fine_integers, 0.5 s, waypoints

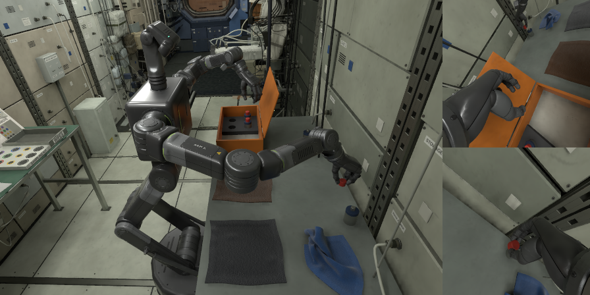R 670 -170 147, 0 0 -100, 99 11 0, 16, tips 15 30 124, 24 60 125, 7 62 125, -10 42 56, -22 41 51. L 344 289 282, 0 1 -100, -82 58 1, 41, tips 15 -19 124, 24 -75 125, 6 -75 125, -10 -40 66, -22 -39 59. Base. Camera 334 -922 797, -11 83 -55, 99 8 -7
66985,-16969,14732,-20982,-23338,-14,1639,1532,2988,12428,2379,6031,12543,670,6224,12545,-1015,4248,5604,-2185,4138,5105,34378,28930,28214,14467,-27883,-129,4124,1512,-1870,12402,2376,-7499,12515,591,-7489,12498,-1022,-4003,6586,-2178,-3942,5946,0,0,0

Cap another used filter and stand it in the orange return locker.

69653,-23090,12362,-22137,-22275,-41,138,1632,4689,11928,2240,5307,12321,570,5274,12095,-1064,4202,5650,-2143,4127,5131,34377,28906,28216,14465,-27880,-137,4153,1554,-1803,12405,2370,-7532,12509,589,-7492,12495,-1026,-3996,6589,-2126,-3948,5960,0,5,-2
